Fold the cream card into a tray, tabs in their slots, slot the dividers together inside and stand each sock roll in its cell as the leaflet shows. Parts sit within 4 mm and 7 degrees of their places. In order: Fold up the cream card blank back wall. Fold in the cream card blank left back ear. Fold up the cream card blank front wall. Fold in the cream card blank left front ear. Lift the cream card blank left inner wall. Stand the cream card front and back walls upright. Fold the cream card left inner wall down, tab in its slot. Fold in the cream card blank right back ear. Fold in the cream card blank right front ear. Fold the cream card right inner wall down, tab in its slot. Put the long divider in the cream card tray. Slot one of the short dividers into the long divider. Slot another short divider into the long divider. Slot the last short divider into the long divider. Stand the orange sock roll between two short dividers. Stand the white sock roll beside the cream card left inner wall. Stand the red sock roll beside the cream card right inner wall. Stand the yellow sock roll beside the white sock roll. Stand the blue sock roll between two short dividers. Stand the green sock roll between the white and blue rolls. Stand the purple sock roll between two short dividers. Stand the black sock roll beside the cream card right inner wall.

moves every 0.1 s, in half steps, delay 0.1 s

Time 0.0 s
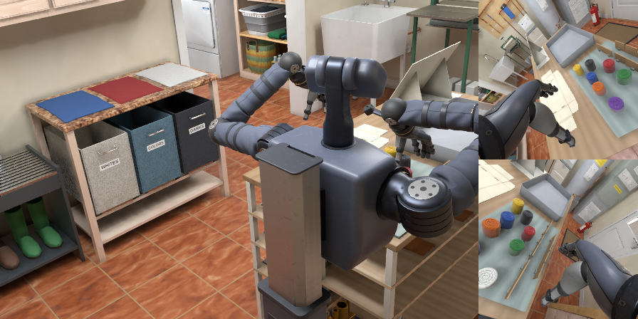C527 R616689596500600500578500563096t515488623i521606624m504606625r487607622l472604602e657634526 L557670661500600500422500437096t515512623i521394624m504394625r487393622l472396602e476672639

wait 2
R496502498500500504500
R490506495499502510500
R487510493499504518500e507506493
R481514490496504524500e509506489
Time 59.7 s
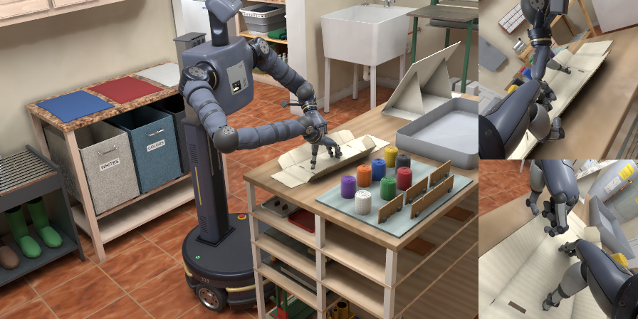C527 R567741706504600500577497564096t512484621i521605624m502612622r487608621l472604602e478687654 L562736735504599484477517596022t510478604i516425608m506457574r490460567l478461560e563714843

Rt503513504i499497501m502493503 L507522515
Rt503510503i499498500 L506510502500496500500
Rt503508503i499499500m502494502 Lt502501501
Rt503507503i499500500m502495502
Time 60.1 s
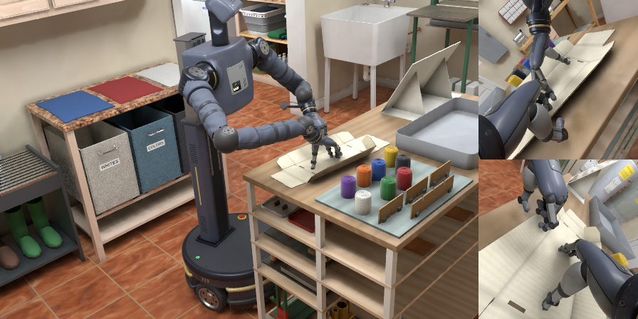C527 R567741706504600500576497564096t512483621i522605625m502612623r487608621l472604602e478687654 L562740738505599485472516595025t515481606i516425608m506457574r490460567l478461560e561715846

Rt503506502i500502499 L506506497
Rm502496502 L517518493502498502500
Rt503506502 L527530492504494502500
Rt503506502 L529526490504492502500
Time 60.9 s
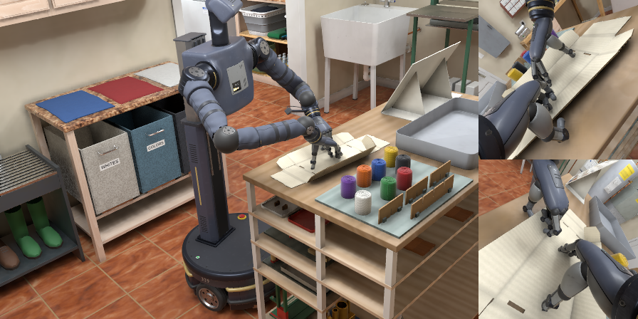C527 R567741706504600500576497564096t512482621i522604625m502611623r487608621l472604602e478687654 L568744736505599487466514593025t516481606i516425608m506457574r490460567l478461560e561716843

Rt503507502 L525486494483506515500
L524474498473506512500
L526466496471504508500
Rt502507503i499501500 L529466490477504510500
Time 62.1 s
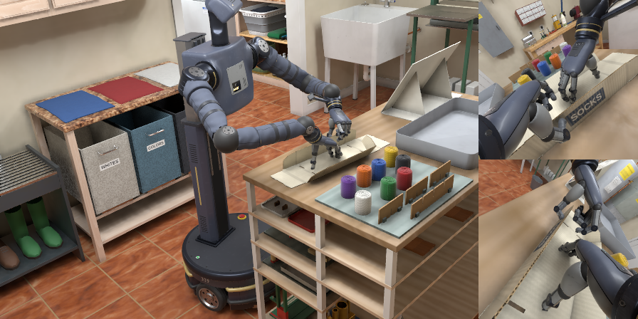C527 R567741706503600500577497564096t512483621i521606624m502612622r487608621l472604602e478687654 L583732727483594470466523591027t518483607i516425608m506457574r490460567l478461560e570708840

Rt503519505i499494502m502492503 L532518473516500505500t496496498
Rt503525506i499491503m502490503 L526520478512500505500t497497498
L522520482510502503500
L517516489
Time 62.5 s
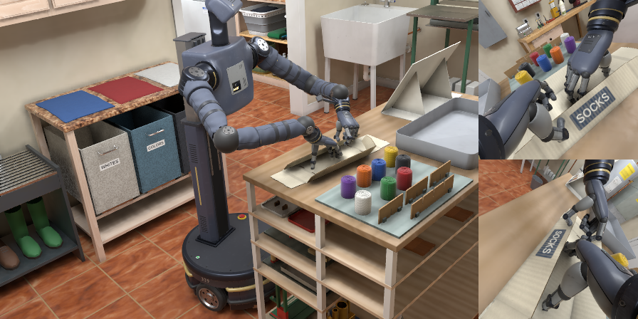C527 R567741706503600500577498564096t512483621i521605624m502612622r487608621l472604602e478687654 L589734723480596479465513593025t516481606i516425608m506457574r490460567l478461560e574707832

Rt503522505i500492502m502490503 Lt497499499
Rt503520505i500493502m502491503 L512506501502502498500
Rt503519505i500494502 L511502513502506494500
Rt503518505 L512496531503510490500
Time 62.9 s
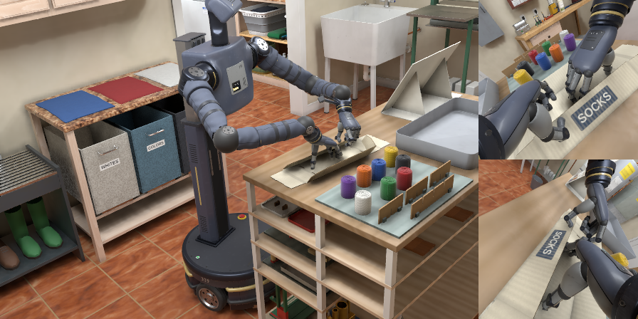C527 R567741705503600500577498564096t512484621i521605624m502612622r487608621l472604602e478687654 L590735723480596481466511594024t517480605i516425608m506457574r490460567l478461560e575706830

Rt503517505i499495502 L514494547501512486500t498500500
Rt503516504i499496501m502492503 L519498558501514484500t499501501
Rt503513504i500498501m502493503 L523504564501516484500e497470566
Rt503510503i500499500 L527508566501516484500t500501501
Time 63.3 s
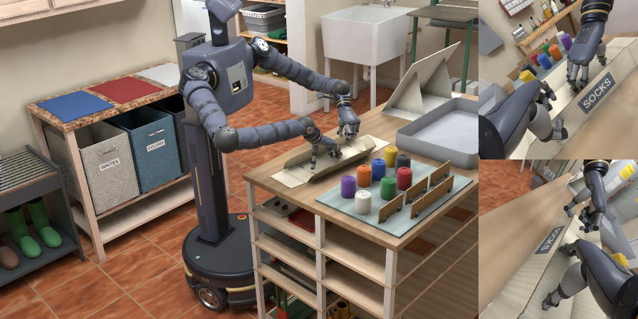C527 R567741706503600500577497564096t512483621i521604625m502612622r487608621l472604602e478687654 L592732732488598483475514596024t515480605i516425608m506457574r490460567l478461560e575703839

Rt503509503i500501500m502494502 L531514565499516482500t500501500
Rt502508503m501495502 L532514553499514484500
Rt502507503i500502499 L533512537499512488500
Rt503506502 L536508507501508492500t501500501
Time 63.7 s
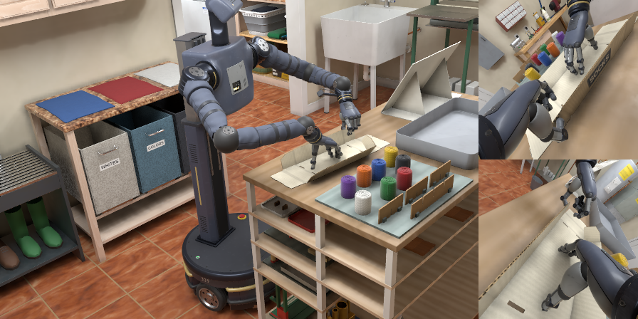C527 R567741706504600500576497564096t512482621i522604625m502611623r487608621l472604602e478687654 L598734746499598483487517598025t515481606i516425608m506457574r490460567l478461560e573697852

Rm502496502 L536504477
L532500456t502500500
Rt503505502i500503499 L524496450
R490550495 L508494448
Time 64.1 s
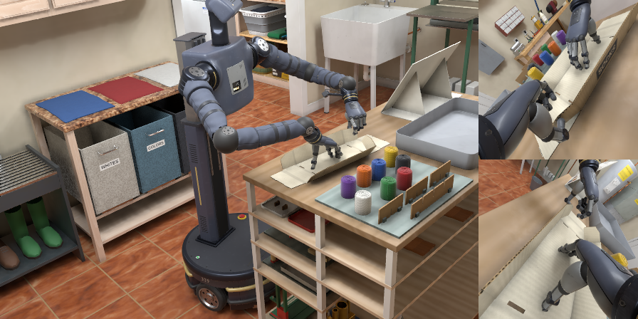C527 R567742706504600501576496564096t513483621i522604625m503611623r487608621l472604602e478687654 L604734744502598482492518598026t517482607i516425608m506457574r490460567l478461560e575698849

L494492447t499499500
L476492454
L461494463
Rt502507503i499501499 L450500476
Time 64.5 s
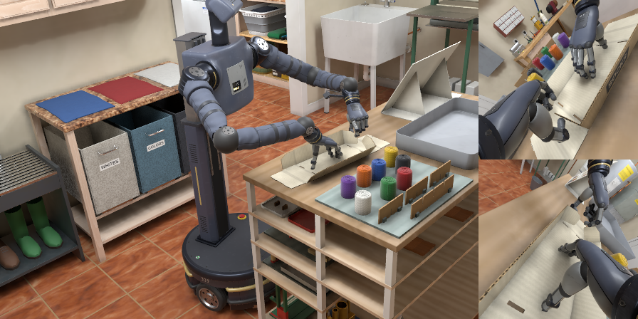C527 R567741706504600501576497564096t513482620i522605625m503611623r487608621l472604602e478687654 L603731734502598483491517598026t516482607i516425608m506457574r490460567l478461560e577699840

Rt502510504i499500500m501495502 L449508486
Rt502511504 L456512496t500500499
Rt502509503 L464514501
Rt502508503 L476514504
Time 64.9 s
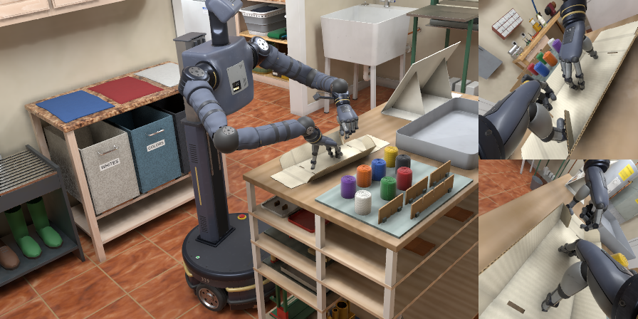C527 R567741706504600500576497564096t513482621i521605625m502611622r487608621l472604602e478687654 L592731732502598483492518598025t515481607i516425608m506457574r490460567l478461560e575702840

Rt503507502i500501499m502496502 L488512501t502500500
L505506492t503500500
Rt503506502 L517494483
L526480478
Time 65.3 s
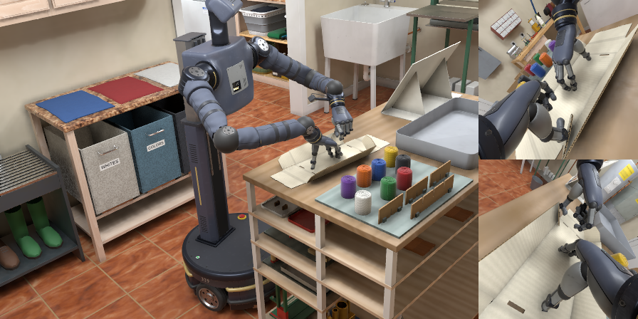C527 R567741706504600500576497564096t513482620i521604625m503611622r487608621l472604602e478687654 L588733732502598483492517598025t516481606i516425608m506457574r490460567l478461560e574703841

Rt502508503m501495502 L528474478
Ri499501499 L519480484
Lt499500501
hold
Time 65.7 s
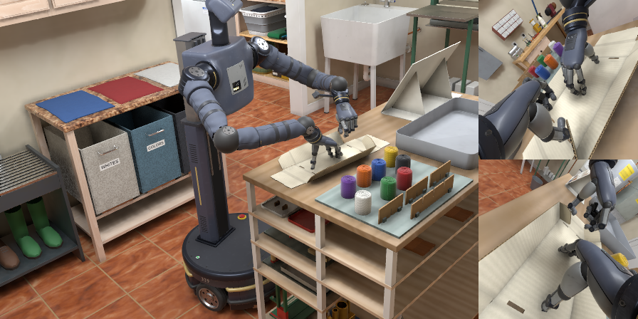C527 R567741706504600500576497564096t513482620i522604625m503611622r487608621l472604602e478687654 L592728729502598483492517598025t518481606i516425608m506457574r490460567l478461560e577701837

hold
Rt503507503i500502499
Rm502496502
L506506497
Rt503506502i500503499 L506508497t500501500
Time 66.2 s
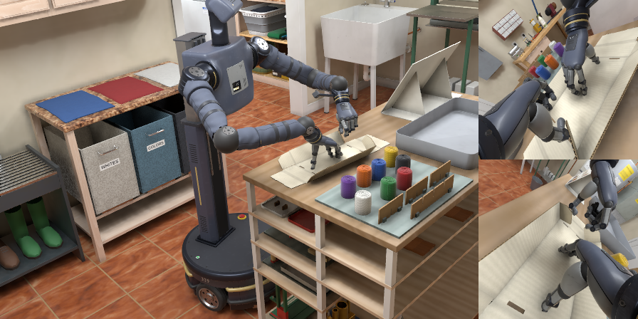C527 R567741706504600501576497564096t513482621i521604625m502611622r487608621l472604602e478687654 L592727729502598483491517598025t516481607i516425608m506457574r490460567l478461560e577701837

hold
hold
hold
Rt502508503i500501499 L515496493502510502500
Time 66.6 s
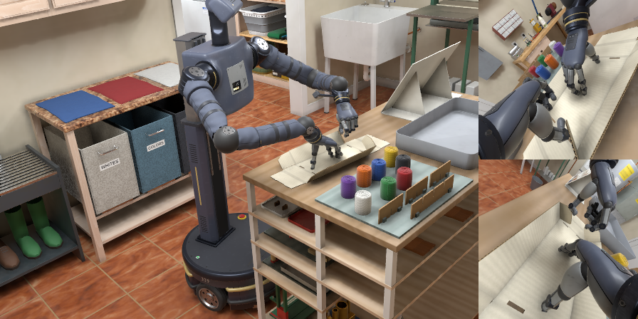C527 R567741706504600500576497564096t513482620i521605625m503611622r487608621l472604602e478687654 L592728729502598483491517598025t516481607i516425608m506457574r490460567l478461560e577701837

Rt502509504i499500500 L525488490504522504500
Rt502510504m501495503 L531482486503532506500
L535482487505536506500
Rt502508503 L546484496506536504500
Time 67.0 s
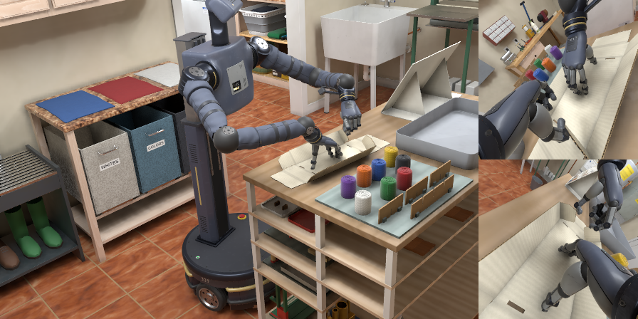C527 R567742706504600500576497564096t513482621i521605625m503611622r487608621l472604602e478687654 L595725728498599485505516599026t516482607i516425608m506457574r490460567l478461560e580698833

Rt503507502 L560492507506534502500
Rt503506502i500501499 L576504526504532498500
L589514539504530494500
L595522546504528494500
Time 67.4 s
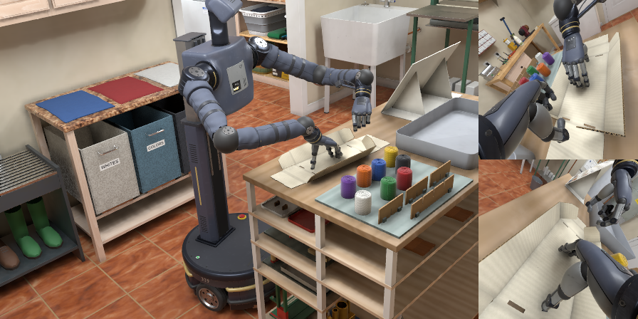C527 R567741706504600500576497564096t513482620i521605624m503612623r487608621l472604602e478687654 L606723730493599489529512595026t516482607i516425608m506457574r490460567l478461560e584693824

Rm501496502 L593528544504526494500
Rt502506503 L583544541504520494500
L573560538504514496500
L558566531t500499500
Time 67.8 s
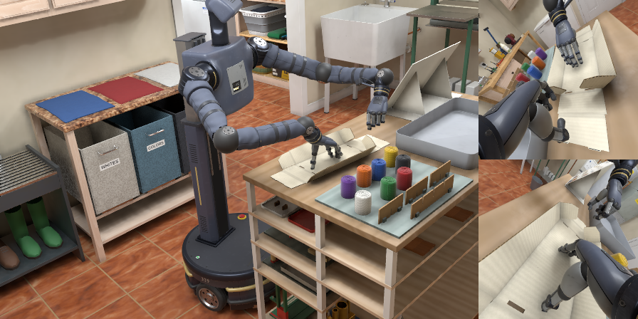C527 R567741706504600500576497564096t513482620i521604625m503611623r487608621l472604602e478687654 L624728740496600493547508588026t516482607i516425608m506457574r490460567l478461560e586689817

L542558522502502498500
L523538512
L512518503
hold
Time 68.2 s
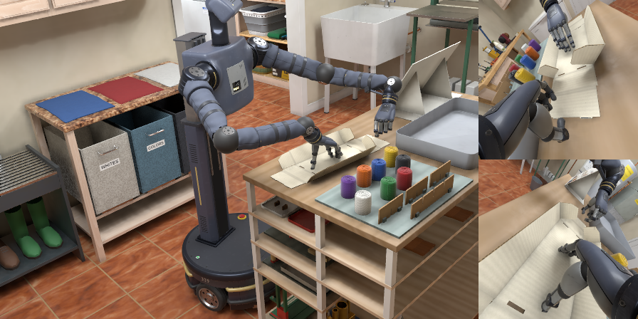C527 R567741706504600501576496564096t513481620i521604625m503611623r487608621l472604602e478687654 L632738746496600494550507587025t516481607i516425608m506457574r490460567l478461560e586688811

hold
Rt503506502i500503499 L503518492
R490552495 L503532492500502500500
L503536492
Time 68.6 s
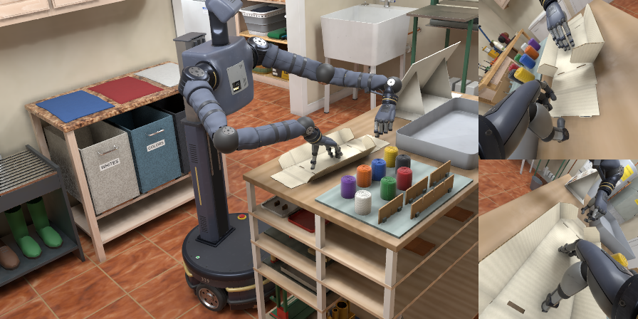C527 R567741706504600501576496564096t512481620i521604625m502611623r487608621l472604602e478687654 L633739746497600494550507587025t516481607i516425608m506457574r490460567l478461560e586688811

L504530494
R492552497t502507503i500501499 L502524494
R494552500t502509503m501495502 L500518494
R496552500i499500500 L497512490
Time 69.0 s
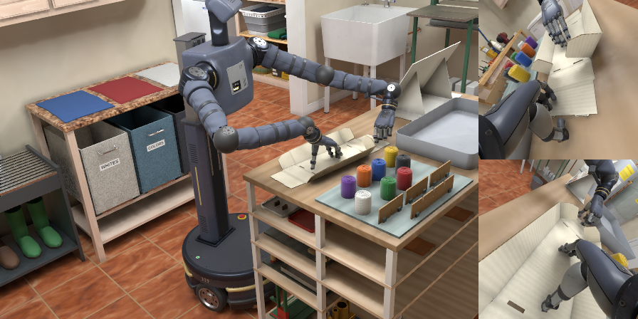C527 R567741706504600500576497564096t513481620i521605625m503611622r487608621l472604602e478687654 L632745745497600494550507586025t516481607i516425608m506457574r490460567l478461560e585690809

R496552500i500502499 L493512489500500502500i500499500
R498552502t502509503 L493510489
R500552502m501497502 L491510487498500504500t501500500
L489508485494500505500
